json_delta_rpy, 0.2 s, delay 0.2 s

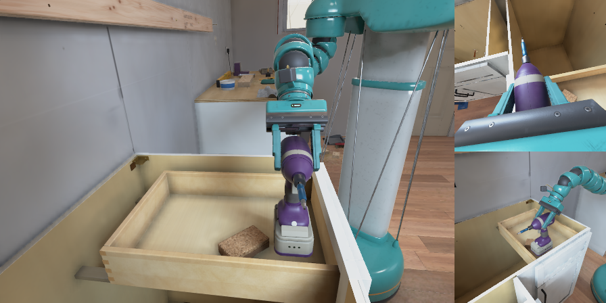R 802 254 257, 50 49 -72, 70 -72 -1, 56. Camera 1144 521 470, -53 -75 -40, -80 60 -5

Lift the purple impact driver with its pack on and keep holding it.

{"arm": {"position": {"x": 0.2, "y": -0.5, "z": 17.5}, "grip": 0.42}}
